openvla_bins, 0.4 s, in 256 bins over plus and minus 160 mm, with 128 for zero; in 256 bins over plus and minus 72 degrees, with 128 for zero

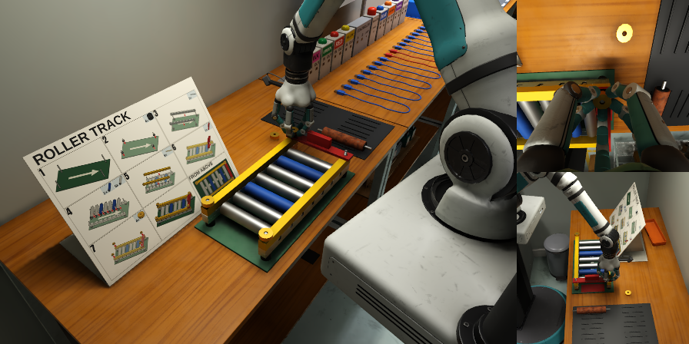R 99 -121 1065, 1 78 63, 100 4 -6, 22, tips 0 -20 146, 19 -5 147, 11 15 146, -12 15 147, -19 -7 146. Base. Camera 662, -1 -78 -63

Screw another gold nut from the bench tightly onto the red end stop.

128 128 128 129 185 173 37 128 118 132 141 124 135 137 137 134 120 140 135 115 127 134 128 128 128
